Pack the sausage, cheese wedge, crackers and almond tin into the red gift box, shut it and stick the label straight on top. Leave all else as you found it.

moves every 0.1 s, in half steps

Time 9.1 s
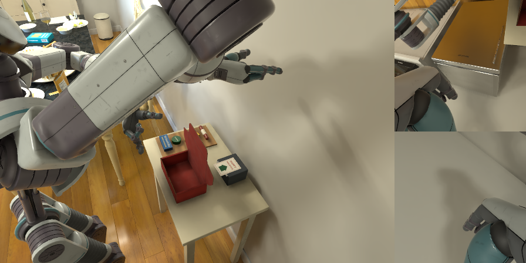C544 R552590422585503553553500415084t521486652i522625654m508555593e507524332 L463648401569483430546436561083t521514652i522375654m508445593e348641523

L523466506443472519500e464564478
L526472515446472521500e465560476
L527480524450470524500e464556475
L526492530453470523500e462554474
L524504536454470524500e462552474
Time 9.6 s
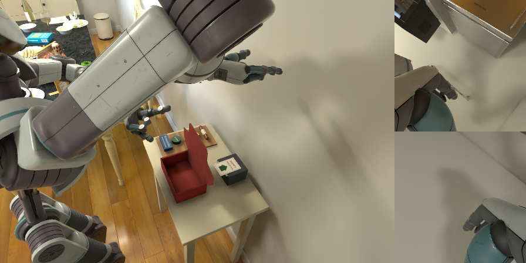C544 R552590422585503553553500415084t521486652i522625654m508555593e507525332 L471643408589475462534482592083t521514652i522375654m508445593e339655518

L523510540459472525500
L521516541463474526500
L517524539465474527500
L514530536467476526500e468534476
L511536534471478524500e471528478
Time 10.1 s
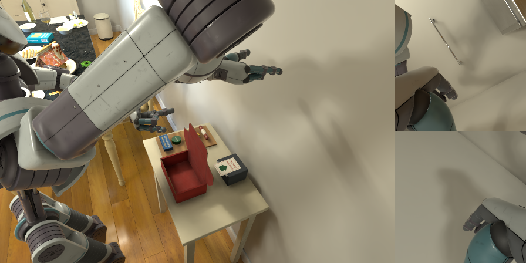C544 R552590422585503553553500415084t521486652i522625654m508555593e507525332 L476649419599492490512520597083t521514652i522375654m508445593e330665512

L507536532474480524500e471526478
L504538527477484523500
L500536524481486521500
L500536522482486519500
L498534518485488519500
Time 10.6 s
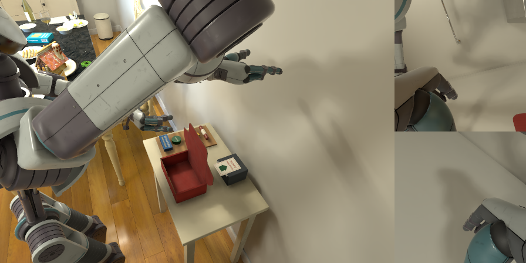C544 R552590422585503553553500415084t521486652i522625654m508555593e507525332 L477660427599512504492540591083t521514652i522375654m508445593e324671507

L498528513487490515500
L498524511489492512500
L497520508493494510500
L498514506495496507500
L498508503497496505500
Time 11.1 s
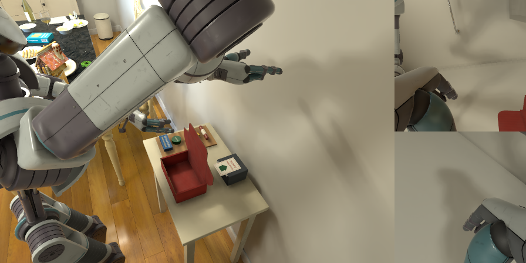C544 R552590422585503553553500415084t521486652i522625654m508555593e507525332 L477666430597522508483545588083t521514652i522375654m508445593e321672505

hold
hold
L501510527501500503500t500499500i499501500
L503522556502498508500t500496501i499505500
L506530572505496518500t500493501i500507500
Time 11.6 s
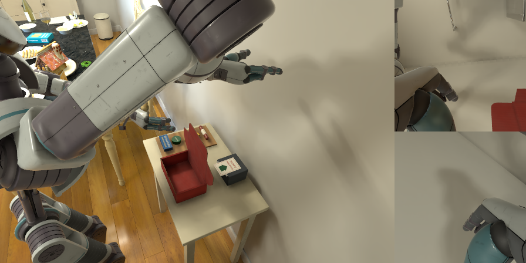C544 R552590421585503553553500415084t521486652i522625654m508555593e507525332 L477668435596525509480544587079t522512652i521379655m508445593e319669507

L509532579506494526500t500491501i500507499e506404558
L510530577507494529500t500490501i500506499e515398556
L510530570507494529500t500490500i500507499e523402552
L511528566507494532500t500489500i500508500e530406545
L515528566507494532500t500489500i500510500e538408540
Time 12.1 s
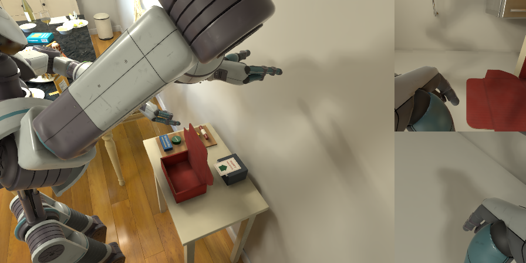C544 R552590422585503553553500415084t521486652i522625654m508555593e507525332 L479679457585550518464530588056t522495653i521393655m508445593e323645520

L519526564507494532500t500489500i500511500e544412535
L521534565508492534500t500489500i500510500e551424528
L524534565508492537500t500490500i500504500e556434521
L525536563508492537500t500501500i500502500e562438519
L526536557508492537500t500494499i501510499m500500498
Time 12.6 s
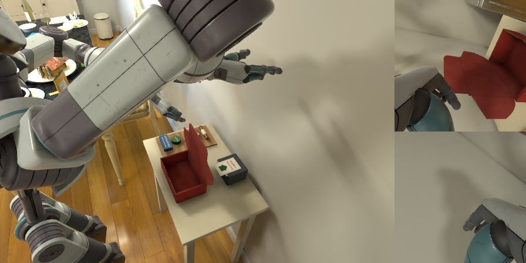C544 R552590422585503553553500415084t521486652i522625654m508555593e507524332 L485689475564571528452510587040t522484653i522403655m508445593e336625527

L529536556508490537500t499500500i500501500m501500500
L531534553508490537500t500499500i500501500
L532538549508492537500t500499500i499496500m500500501
L533540547510492536500
L533546547507488529500
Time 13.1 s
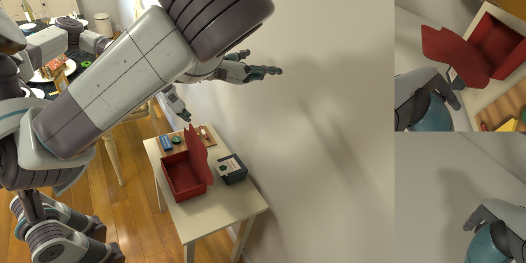C544 R552590422585503553553500415084t521486652i522625654m508555593e507525332 L492701489536585538446486583035t522481653i521404654m509445593e357616528

L534550545504484519500e564504491
L529554542496478502500e532524493
L526552537493476485500
L518556530490476476500
L516556523491478474500
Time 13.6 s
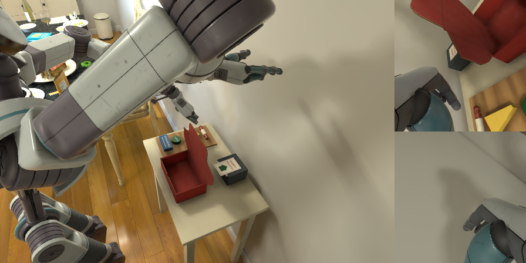C544 R552590422585503553553500415084t521486652i522625654m508555593e507525332 L500715499532586539430494571035t522480653i521404654m508445593e364624526

L513558516494486481500
L510552510498494489500
L507530505
hold
hold
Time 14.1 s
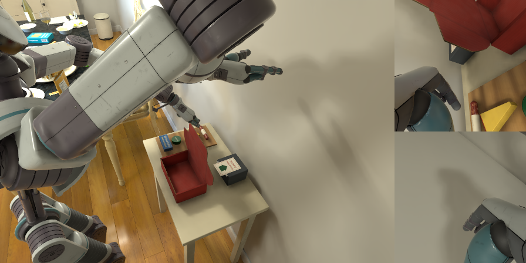C544 R552590422585503553553500415084t521486652i522625654m508555593e507525332 L502724501536585539426500568035t522480653i521404654m508445593e362635524

L498500499
hold
L500502500
L499526494
L499558487500502500500
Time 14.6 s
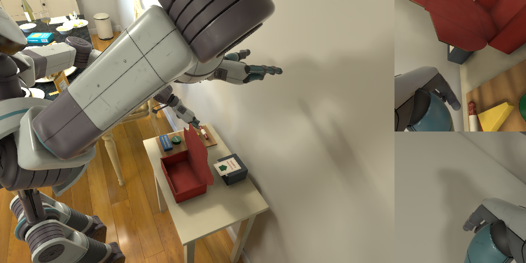C544 R552590422585503553553500415084t521486652i522625654m508555593e507525332 L501728500536585539426500568035t522480653i521404654m508445593e362636524

L497578486500504500500
L498574492500504500500
L498564496e513526487
L497552498
L500532500
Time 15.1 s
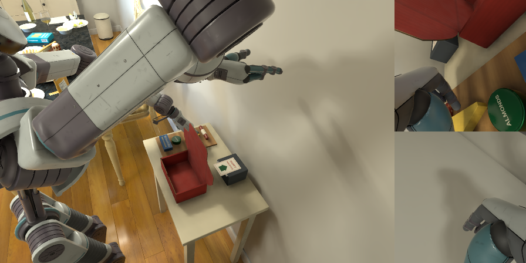C544 R552590422585503553553500415084t521486652i522625654m508555593e507524332 L501745499536585538428500569035t522480653i521404654m508445593e365645520

L498518499
hold
hold
Lt500499500
Lt500496500i500504500
Lt500492500i501507500
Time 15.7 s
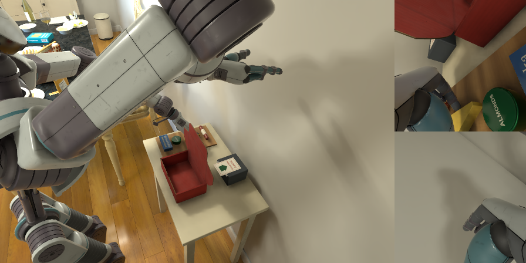C544 R552590422585503553553500415084t521486652i522625654m508555593e507525332 L501746498536585538428500569032t522478653i521406654m508445593e365646520

Lt500490500i501510500
Lt500489500i501511500
Lt500490500i501511500
Lt500491500i502511500
Lt500501500i500501500
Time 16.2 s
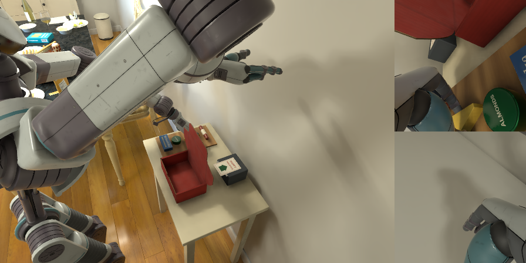C544 R552590422585503553553500415084t521486652i522625654m508555593e507525332 L501746498537585538428500569017t522468654i523416656m508445593e365646520

Lt500497498i500504498m500500498
Lt501494498i501506498m500501496
hold
Lt500492499i501508499m500500496
Lm500500496
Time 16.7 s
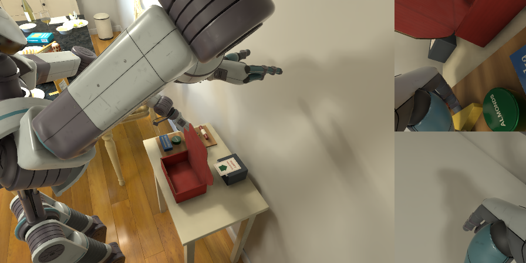C544 R552590422585503553553500415084t521486652i522625654m508555593e507525332 L501746498537585538428500569016t522468653i523417655m509446588e365646520

Li501509498m500500496
Li501508498m500500496
Lt501496499i501504499m500500496
L496484499m500499497
L488462499m500499499
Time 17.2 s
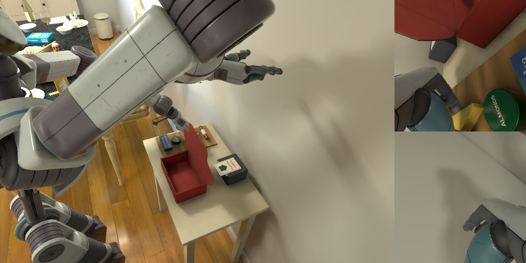C544 R552590422585503553553500415084t521486652i522625654m508555593e507525332 L500744498537585538428500569017t522468653i523416655m509445582e365646520

L464446492t500496499m500500501
L433446481500498500500i500505499
L417454462500496500500t500495499i500506499
L419460449500494500500t500493499i500507499m500499499
L432468429t500492499m500499498
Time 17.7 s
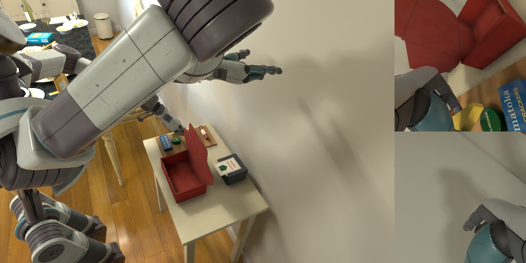C544 R552590422584503553553500415084t521486652i522625654m508555593e507525332 L484732491536585539426500567017t522468653i523417655m509445583e345645522

L448472413500496500500i501508498m500499497
L470476402500496500500t500491498i501510498e483536486
L488482397500496500500m500500498e511540484
L506486395500496500500
L521488395500496500500
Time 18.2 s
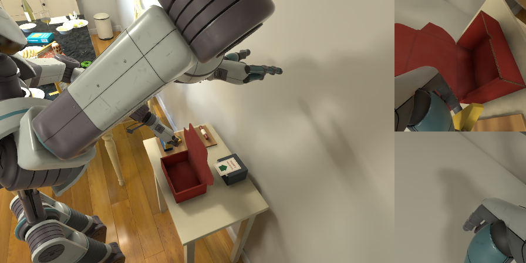C544 R552590422585503553553500415084t521486652i522625654m508555593e507525332 L477725463534585541423500564017t522468653i523417655m509445579e343655518

L532494396500496500500
L540500399500496500500
L541508412e575550464
L535514427e564540466
L522512454e539526476
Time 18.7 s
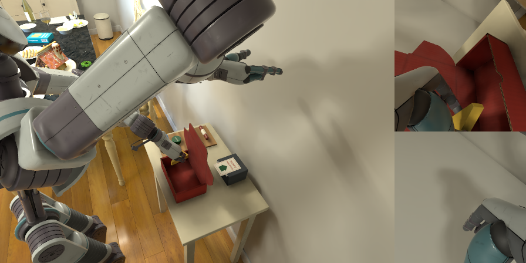C544 R552590422585503553553500415084t521486652i522625654m508555593e507525332 L487727439533585541422500562017t522468653i523417655m509445579e361669509

L508504481e515512489
Li501509498e501502498
Lt501495499i501506498
Lt500497500i500504499m500500501
L500500500500498500500t500496499m500500503
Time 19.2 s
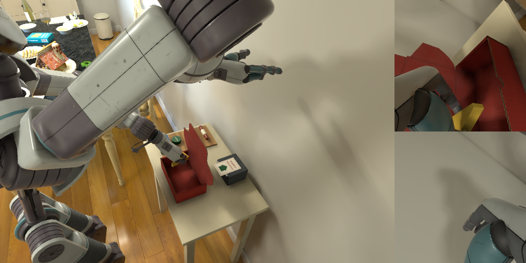C544 R552590422585503553553500415084t521486652i522625654m508555593e507525332 L487727439533585541422500562018t522469653i523417655m509445580e363671507

L500508500
L503528499500498500500m500501503
L504550501500498500500
L500564500500498500500e495526482
L500562500i501505499e494522484
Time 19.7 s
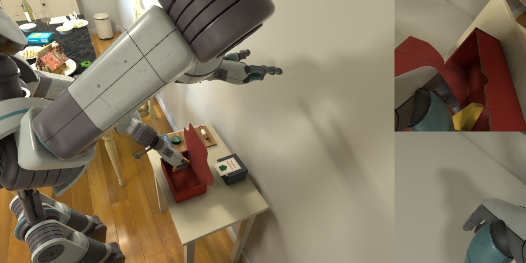C544 R552590422585503553553500415084t521486652i522625654m508555593e507525332 L488737439532585542420500561017t522468653i523416655m509446583e362676504

L500550500t501494499i501506498
L498536499t501493499i501507498m500499498
L498530499
L499524497t500496499i500504499
L500512500t500499500i500501500m500501501
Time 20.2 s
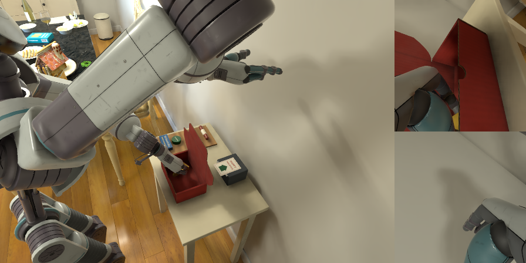C544 R552590422585503553553500415084t521486652i522625654m508555593e507525332 L488747438532585542420500561017t522468653i523417654m509445581e361680501

Lt500501500i500499500
Lm500501502
Lt500501500i500499500m500500501
Lt500501500i500499500
Lt500504500i500496500
hold
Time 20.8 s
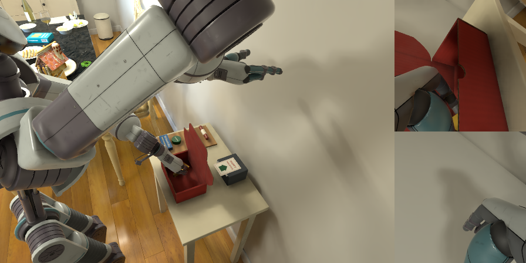C544 R552590422585503553553500415084t521486652i522625654m508555593e507525332 L488747439532585542420500561020t522471653i523414655m509446583e360680501

Lm500500504
Li499498500m500500507
Lm500500507
Lt499501500m500500505
hold
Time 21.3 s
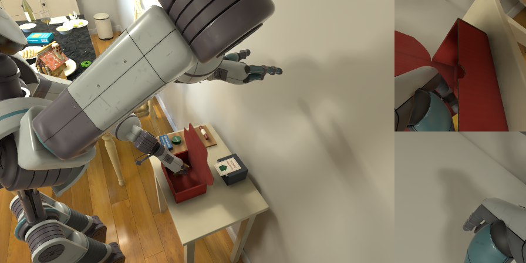C544 R552590422585503553553500415084t521486652i522625654m508555593e507525332 L488747439532585542420500561025t522474653i522410655m509446591e360680501

Lm500500502
hold
L500492500
L500466500
L502438501
L499416504500498500500t500499500i500501500e509464526
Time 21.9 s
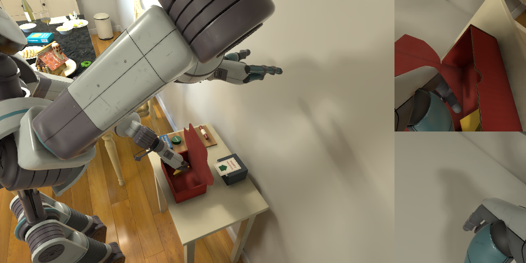C544 R552590422585503553553500415084t521486652i522625654m508555593e507525332 L488738439532585542420500560025t521474653i522410655m509446592e361677503

L492406509500494500500e507460529
L486402520500488500500e500462529
L481406531499482502500
L479410541497476501500
L480416554497472501500
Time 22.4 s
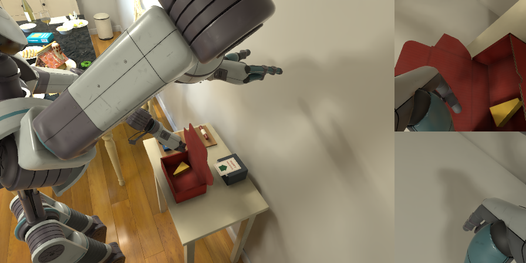C544 R552590422585503553553500415084t521486652i522625654m508555593e507525332 L483713447526586545412501548024t521473653i522411655m509446592e360668510

L483424564496470502500
L491430574497468501500e491466520
L499438582497466501500e494464520
L509446586497466501500
L521458590497466501500
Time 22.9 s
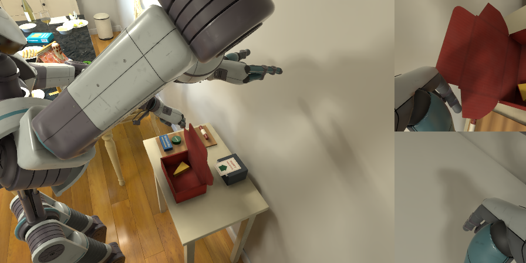C544 R552590422585503553553500415084t521486652i522625654m508555593e507524332 L481696468511588547402502520024t521473653i522411655m509446592e357660515

L533470590497466501500
L545482589497466501500e535488502
L557492587497468501500e546492497
L567508580497468501500e556502490
L571522573500468500500e563510483
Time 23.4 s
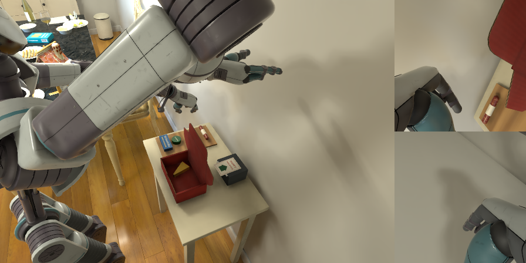C544 R552590422585503553553500415084t521486652i522625654m508555593e507525332 L495694491496590544401501489024t521473653i522411655m509446592e366658514

L574534565500470500500e567514476
L574546555498470499500e569518470
L570558546498472499500
L564572537500476500500
L556584528501480498500
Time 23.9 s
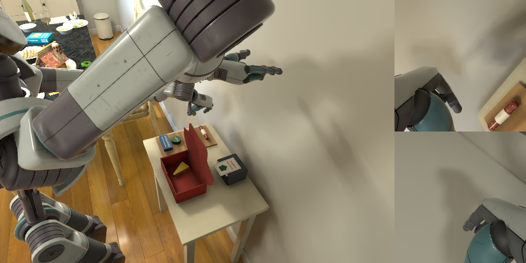C544 R552590422585503553553500415084t521486652i522625654m508555593e507525332 L513709504483591539407499463024t521473653i522411655m509446592e385663506

L542588519501486498500
L528582512e524524473
L517564507e511516484
L509534501
hold
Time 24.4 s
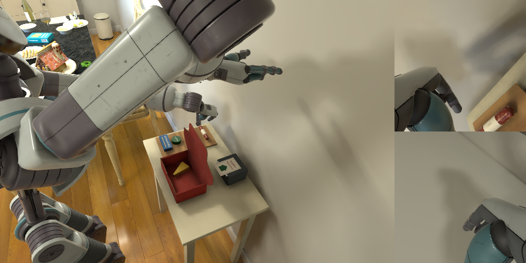C544 R552590422585503553553500415084t521486652i522625654m508555593e507525332 L519725507482591538409499459024t521473653i522411655m509446592e391668499

hold
hold
hold
L499536494501504498500
L497568491501508498500
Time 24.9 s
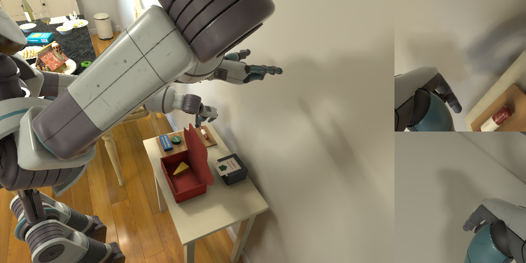C544 R552590422585503553553500415084t521486652i522625654m508555593e507524332 L519729506483590539408500461024t521473653i522411655m509446592e391669499

L495582489
L499568494498504499500e496520485
L498558496e498514489
L498546499
L499530497
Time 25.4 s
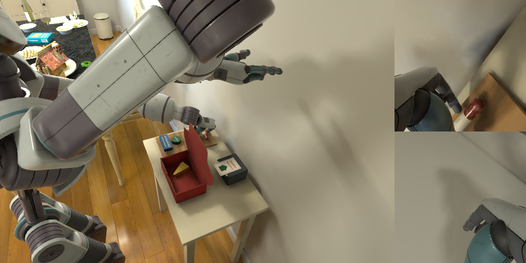C544 R552590422585503553553500415084t521486652i522625654m508555593e507525332 L518746505484591539407500463024t521473653i522411655m509446592e390675495

L500512500
L500502500
hold
hold
Lt500497500i500503500
Lt500495500i501505500
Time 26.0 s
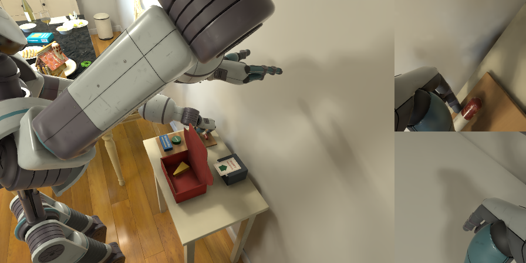C544 R552590422585503553553500415084t521486652i522625654m508555593e507525332 L518746505485591539407500463024t521473653i522411655m509446592e390676494

hold
Lt500496500i501505500
Lt500496500i501505500
Lt500496500i501505500
Lt500496500i501506500
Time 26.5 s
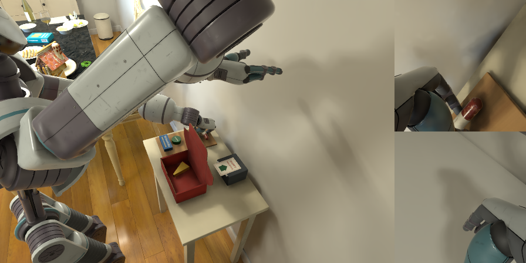C544 R552590422585503553553500415084t521486652i522625654m508555593e507525332 L518746505485591539407500463013t522465653i523417655m509446592e390676494

Lt500496500i501506500
Lt500496500i501506500
Lt500496500i501507500
Lt500496500i501508499
Lt499499500i500504499
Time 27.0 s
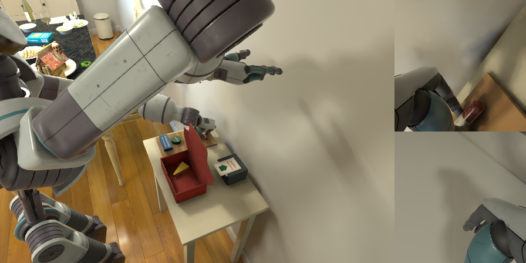C544 R552590422585503553553500415084t521486652i522625654m508555593e507525332 L518746505485591539407501463007t522461654i523422656m509446592e390676494

Lt500496499i501507498m500500499
Lt501492497i502509497m500500496
Lt501490497i502511497
Lm500500496
Lm500500496
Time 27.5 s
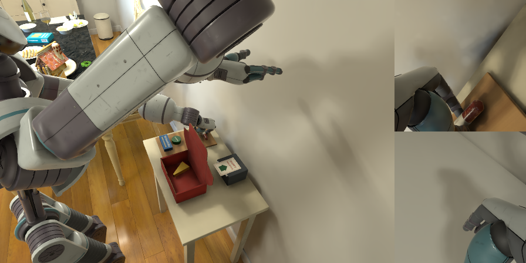C544 R552590422585503553553500415084t521486652i522625654m508555593e507525332 L518746505485591539407501463005t522460653i524423655m509446588e390676494

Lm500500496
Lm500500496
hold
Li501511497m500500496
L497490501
